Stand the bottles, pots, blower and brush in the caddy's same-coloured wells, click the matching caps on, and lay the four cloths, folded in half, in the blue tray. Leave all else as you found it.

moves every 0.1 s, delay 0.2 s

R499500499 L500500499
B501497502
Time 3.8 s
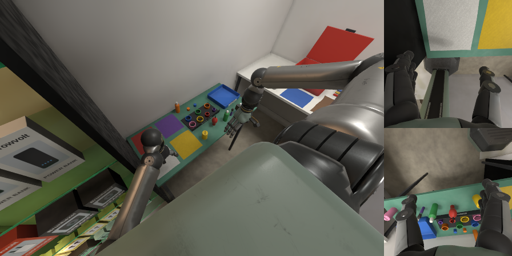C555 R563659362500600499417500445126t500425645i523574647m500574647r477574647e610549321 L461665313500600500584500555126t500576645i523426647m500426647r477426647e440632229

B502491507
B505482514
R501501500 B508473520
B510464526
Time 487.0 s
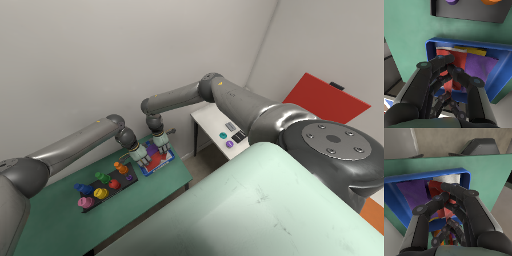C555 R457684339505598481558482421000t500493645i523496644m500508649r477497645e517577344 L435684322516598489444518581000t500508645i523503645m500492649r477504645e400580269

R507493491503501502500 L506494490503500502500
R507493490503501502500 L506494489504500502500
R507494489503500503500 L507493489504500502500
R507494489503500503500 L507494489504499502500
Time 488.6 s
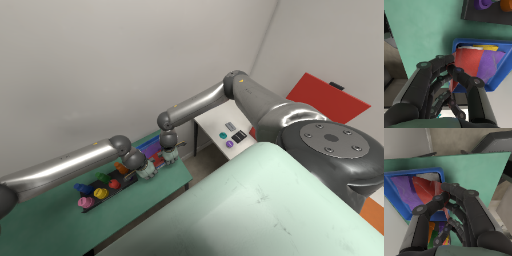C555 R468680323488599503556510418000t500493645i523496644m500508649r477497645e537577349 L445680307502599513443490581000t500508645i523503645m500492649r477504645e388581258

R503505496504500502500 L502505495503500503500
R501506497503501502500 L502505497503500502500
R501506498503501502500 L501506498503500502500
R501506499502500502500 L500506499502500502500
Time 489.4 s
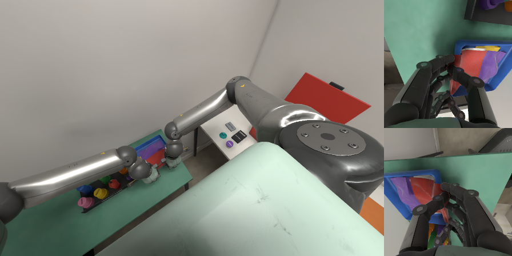C555 R469685321481597512554521418000t500493645i523496644m500508649r477497645e541582348 L446685305496597522444480580000t500508645i523503645m500492649r477504645e389585257

hold
R499499502497499497500 L498498501497499498500
R497498505494498494500 L497497504493499496500
R495498506492498493500 L496498506491499495500
R494498506492498493500 L496498505491500494500
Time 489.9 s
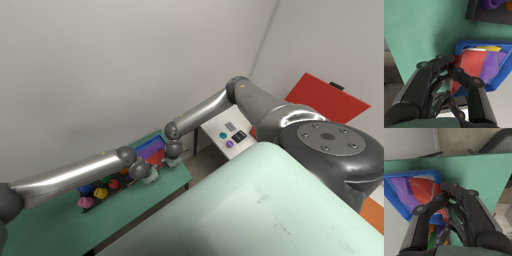C555 R469685322483598511555518418000t500493645i523496644m500508649r477497645e540582348 L446685306497598520443482580000t500508645i523503645m500492649r477504645e389585257

R495497506492498494500 L496498505491500494500
R495497505492498494500 L496498505492499495500
R496498506493498494500 L497498505493499495500
R496498506494498495500 L496498506493500495500
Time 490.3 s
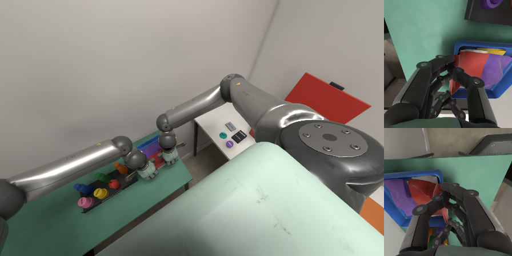C555 R467684324492600500558505419000t500493645i523496644m500508649r477497645e535580348 L445684308504600508442495581000t500508645i523503645m500492649r477504645e390584259

R495499506494499495500 L495498506493501495500
R495499506493499495500 L496498506493500495500
R495499507493499495500 L495499506494500496500
R496498506494499495500 L496499505494500496500
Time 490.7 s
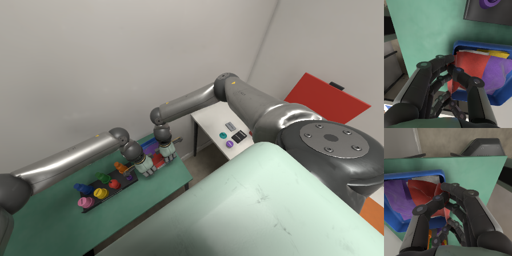C555 R465684327501599488560490421000t500493645i523496644m500508649r477497645e529579347 L443684311512599496442511581000t500508645i523503645m500492649r477504645e392583261

R496498505496499497500 L496499505496500497500
R496499506498500498500 L496499505498500498500
R496500506499500499500 L496499505499500499500
R496500505499500499500 L496500505499500499500
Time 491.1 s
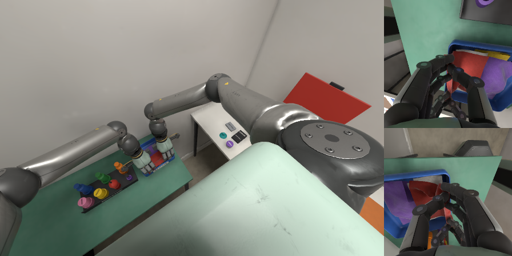C555 R464683330507597479560479423000t500493645i523496644m500508649r477497645e523578346 L441683313518598487443521579000t500508645i523503645m500492649r477504645e396582264

R496500505499500499500 L496500505499500499500
R496500505499500499500 L496500505499500499500
R496500505 L496500505499500499500
R497500505499500499500 L496500504
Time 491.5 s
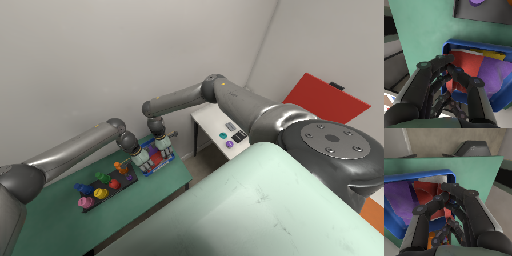C555 R461684333509597477560476423000t500493645i523496644m500508649r477497645e519578345 L439684316520597485443524579000t500508645i523503645m500492649r477504645e398582266

L498499502499500500500
R500499500
hold
hold
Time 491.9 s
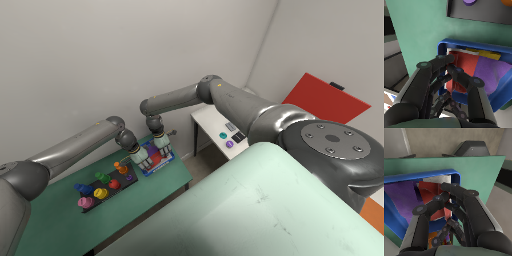C555 R460684335510596475559474424000t500493645i523496644m500508649r477497645e516578344 L438684318521596484443526578000t500508645i523503645m500492649r477504645e400581268

hold
R502497496502501502500 L501497497502501501500
R504494494504501503500 L503494495504501502500
R506491493504502504500e516493508 L504492494505501503500
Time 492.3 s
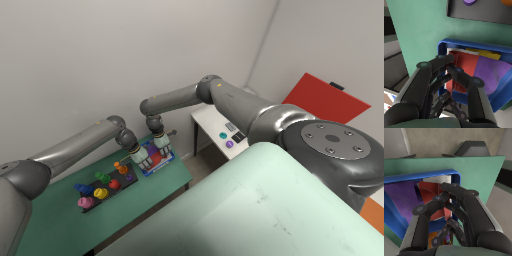C555 R460684335510596476559475424000t500493645i523496644m500508649r477497645e516578344 L438684318521596484443525578000t500508645i523503645m500492649r477504645e400581268

R506490492504502504500e516494507 L505491493506501503500
R506491491505502504500 L505491493506501503500
R506492491505503504500 L505492492505501503500
R506494492504503504500 L505494493505502503500
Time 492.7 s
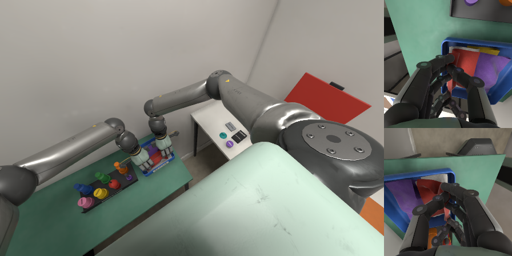C555 R462681332504598482558483421000t500493645i523496644m500508649r477497645e523576347 L439681316516598491444517581000t500508645i523503645m500492649r477504645e395580265

R507495491504503504500 L505495493505502503500
R507496491504504503500 L505496493504503502500
R507496490504504502500 L505497493504503502500
R506497491503504502500 L505498494504503502500
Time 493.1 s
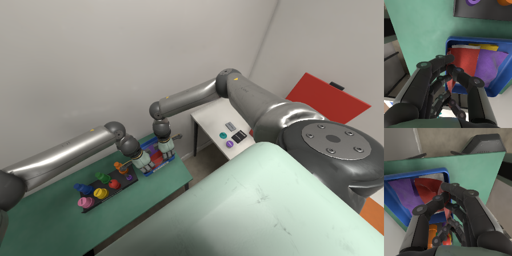C555 R465678329497599489555492417000t500493645i523496644m500508649r477497645e531575349 L441678314512599498446508584000t500508645i523503645m500492649r477504645e391579262

R507498491503504502500 L505498493504503502500
R507499491504503502500 L505498493504503502500
R507499490504503502500 L505498494503503502500e499497500
R507498491504504502500 L505498494503503502500e499496501
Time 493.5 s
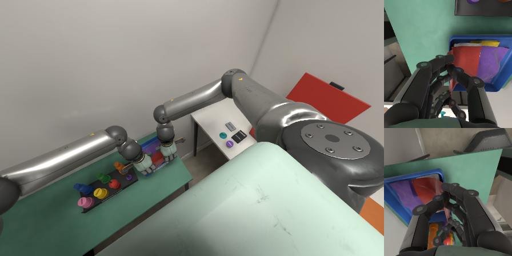C555 R467678326494600494550498414000t500493645i523496644m500508649r477497645e536576349 L443678311509600504450501586000t500508645i523503645m500492649r477504645e389579260

R507498491503504502500 L505498494504503502500
R506498491503503502500 L504498494504503502500
R505498492503503502500 L504498495503502502500
R503499495
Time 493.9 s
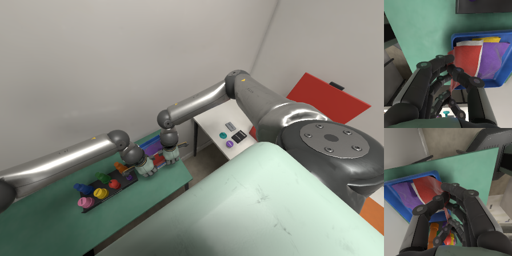C555 R470677322490600500546504411000t500493645i523496644m500508649r477497645e539577349 L445677309506599509454495588000t500508645i523503645m500492649r477504645e388579260

hold
hold
hold
hold
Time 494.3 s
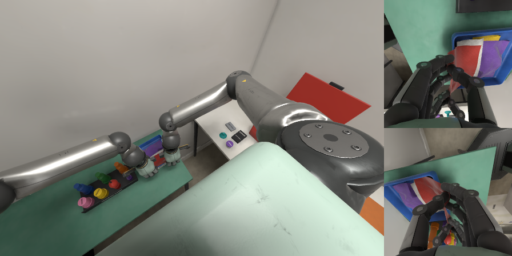C555 R471677321489599502544507410000t500493645i523496644m500508649r477497645e540578349 L446677309505599510455493589000t500508645i523503645m500492649r477504645e388579260

R498499502498499499500 L498500501498500499500
R495500506495498497500 L496500504495499498500
R493501510494497496500 L494500507494498497500
R493501510493496496500 L494500507493498496500
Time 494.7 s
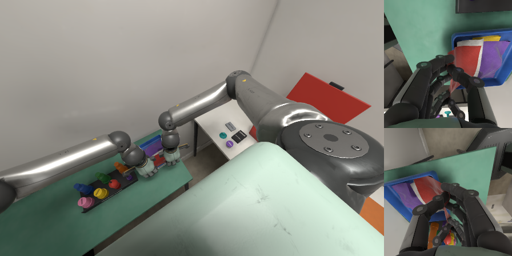C555 R470677322490600500545504411000t500493645i523496644m500508649r477497645e540577349 L445677309506600508455496589000t500508645i523503645m500492649r477504645e388579260

R493500510493496496500 L494501507493498496500
R493500509493497496500 L494501507493498496500
R493501509494497497500 L494501506494498496500
R493502509495497497500 L494502506495499497500
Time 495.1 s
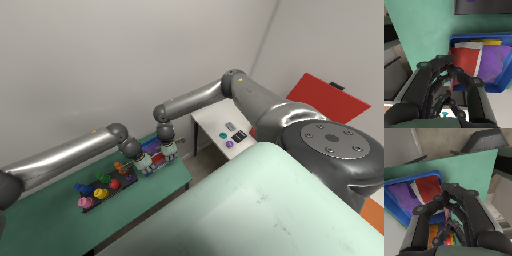C555 R468678325496599490549494413000t500493645i523496644m500508649r477497645e536576349 L443678312510599499452506588000t500508645i523503645m500492649r477504645e391578262

R493503509496498497500 L495503507495499498500
R494504508497498497500 L495504507496499499500
R495504507497498497500 L495504506496499499500
R495504507497499498500 L495505506496499498500
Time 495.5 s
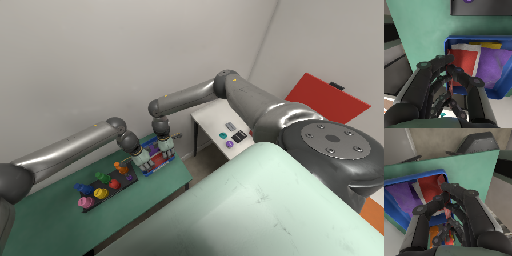C555 R465679330501598482552484416000t500493645i523496644m500508649r477497645e529576348 L441679315515598491451516586000t500508645i523503645m500492649r477504645e394578265

R495505507498499498500 L496505506497499498500
R495506507498498497500 L495505505497499499500e514498510
R495505505 L496504504e512495510
R496504504 L496503504499499500500e510496508
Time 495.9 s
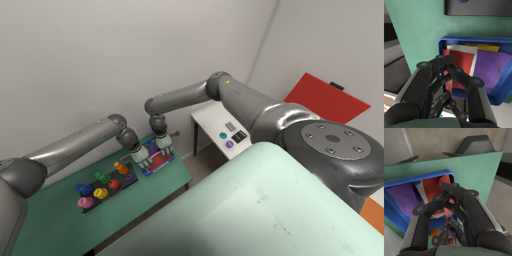C555 R462682334506597477553477418000t500493645i523496644m500508649r477497645e523577346 L439682319518597484450523583000t500507645i523503645m500492649r477504645e399579269

R498504504499499500500 L497504503
R498503504 L498504503
R497504503 L497504503500499500500
R496504503 L497504503
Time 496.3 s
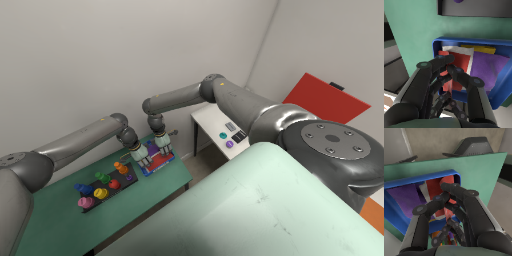C555 R460684336508597475554475420000t500493645i523496644m500508649r477497645e518578345 L437684321519597483449525582000t500507645i523503645m500492649r477504645e403578272

R497504503500499499500 L497504502
R497503504 L497503502
R498502503501500500500 L497502502
R498501502501500501500 L498502502501500500500
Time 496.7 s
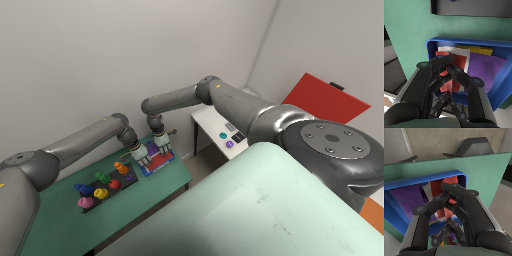C555 R459686338509596475555474420000t500493645i523496644m500508649r477497645e515578343 L436686323519597483448525582000t500507645i523503645m500492649r477504645e406579273

R499501502501500501500 L499501501502499501500
R498501502502500501500 L499501501
R498501501502500501500 L498501501501500501500
R498501501502500501500 L497501502502500501500
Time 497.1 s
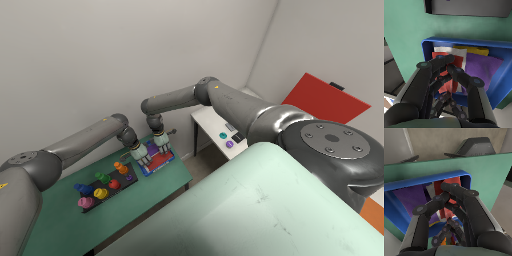C555 R458687340508597476555476420000t500493645i523496644m500508649r477497645e514579342 L435687324519597484448523582000t500507645i523503645m500492649r477504645e407579273

R499501502 L498501502
R499500502501501501500 L498501501501500501500
hold
hold
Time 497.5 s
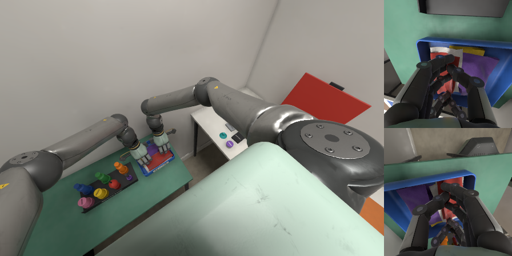C555 R457688341507597479555478419000t500493645i523496644m500508649r477497645e514579342 L434688326518597486447521582000t500507645i523503645m500492649r477504645e407580273

hold
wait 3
R500499500t500508496i500502501m500490496r500501500 L499499499t500493497i500499500m500509496r500499500
R499499501t500500498i500510502m500498497r500508501 L499498500t500500498i500491501m500502497r500491501
R498499501t500491499i500517502m500506497r500517501 L499498501t500508500i500483502m500494498r500483502
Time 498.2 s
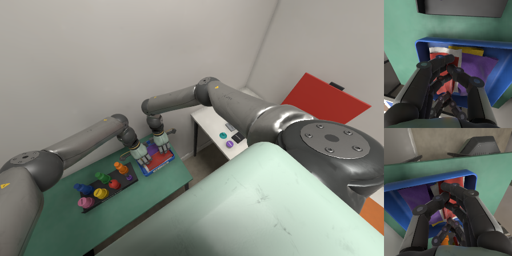C555 R457688341506598479555479419000t500493645i523496644m500508649r477497645e514579342 L433688326517598486447521582000t500507645i523503645m500492649r477504645e407580273

R499499501t500488500i500516501m500508498r500516501 L499499501t500511501i500483502m500491498r500481502
R499498500t500487501i500514501m500509499r500514501 L499499500t500512501i500487501m500490499r500486501
R499497500t500492500m500506500 L499498500t500507500m500494499
R498496501t500497500 L498496501t500503500m500498500
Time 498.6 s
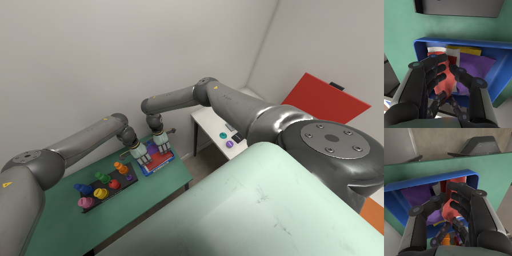C555 R456688342506598479555479419009t500486644i523510646m500513646r477511646e513579342 L433688327517598486447521582009t500514645i523488646m500487647r477488647e408579274

R498495502 L498495502i500498500
R498494502 L497493502
R497493503 L497492502
R497492503 L498492502
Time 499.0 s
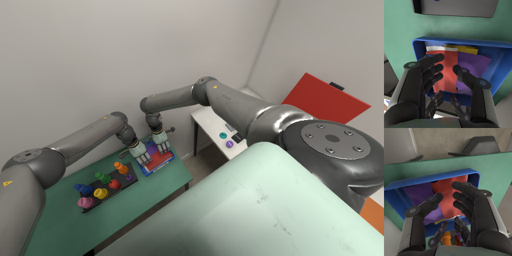C555 R455687343506598479555479419019t500481645i523517647m500517646r477517647e512578342 L432687328517598486447521582018t500519645i523483646m500483646r477483647e409579274

R498491502t500498500i500502500m500502500r500502500 L498492502501500500500t500502500i500498500m500498500r500498500
R499490501502500501500t500495500i500506500m500505500r500505500 L498490501502500501500t500505500i500495500m500495500r500494500
R499488501503500502500t500491500i500509500m500508500r500509500 L498488500502500502500t500509500i500492500m500491500r500491500
R499486500504500503500 L499486500504500502500i500492500
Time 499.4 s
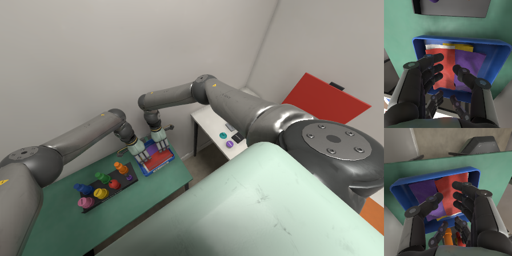C555 R454683345506598479555479419020t500481645i523517647m500518646r477518647e511577342 L431683329517598487447520583019t500519645i523482647m500482647r477483647e408577275

R500484499504500503500t500495500 L500484499505499503500i500495500
R501483497505500503500 L500483497505499503500
R501484497506501503500t500499500i500501500m500502500 L501484496505500503500i500499500
R503485495506501504500t500495500i500504500m500505500r500504500 L502485494506500504500t500504500i500496500m500496500r500496500
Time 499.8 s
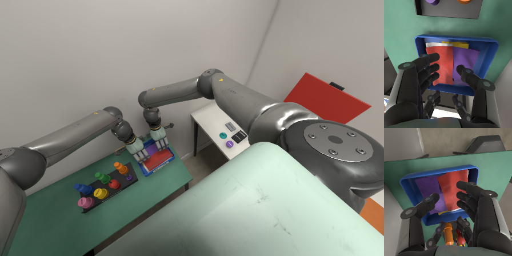C555 R453678345502599484555486418034t500473645i523525647m500525646r477526647e516573345 L430678330514599492446514583034t500526645i523475647m500475647r477475647e402573272

R505485493506500504500t500493500i500507500m500507500r500507500e516491507 L504485493506499504500t500507500i500493500m500493500r500493500
R507486492506500505500e516491507 L505486491507499504500
R507488490506501505500m500504500 L505488488507500504500t500505500
R508489489506501504500 L505489487506500504500i500498500
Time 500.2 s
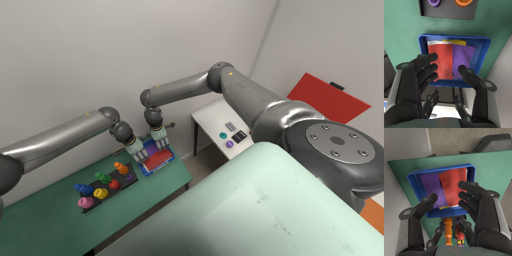C555 R454672344497600493555496417042t500470645i523529647m500529647r477529647e524570349 L431672328508600501445504584041t500530645i523472647m500471647r477472647e394570268

R508489489507500504500 L506489488506499504500
R508489490506500504500t500499500 L506490488506499504500
R508490490506501504500 L506490488506500504500
R506492491505501503500 L504492490505500504500
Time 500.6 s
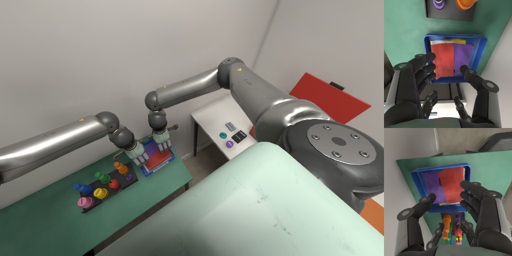C555 R458666340489599504555510417049t500466645i523533647m500533646r477533647e531567351 L433666324501599512444491583049t500534645i523468647m500467647r477467647e388568264

R504494493503500502500 L503494493503499503500
R502496496502500501500 L502497496
L501499498
hold
